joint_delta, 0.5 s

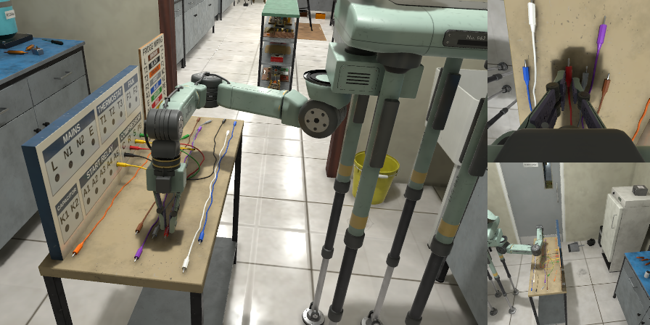R joints 22 90 -83 114 94 -88 -3, 594 291 816, -1 14 -99, 100 9 0, 10. Torso joints 594. Base. Camera 363 1019 1410, 6 -87 -49, -99 -10 4

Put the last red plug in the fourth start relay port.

R569557549508542480710490 T498
